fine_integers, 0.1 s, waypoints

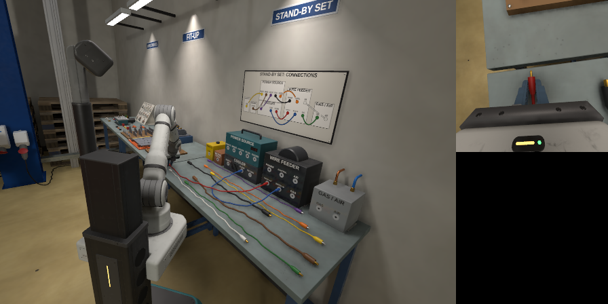R 680 255 15, 31 35 -88, 76 -65 1, 14. Base. Camera -637 -457 616, 93 19 -31, 23 -97 7
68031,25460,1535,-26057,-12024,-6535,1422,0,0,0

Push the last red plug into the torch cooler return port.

68005,24952,3902,-26083,-11886,-6467,4,-1,0,4
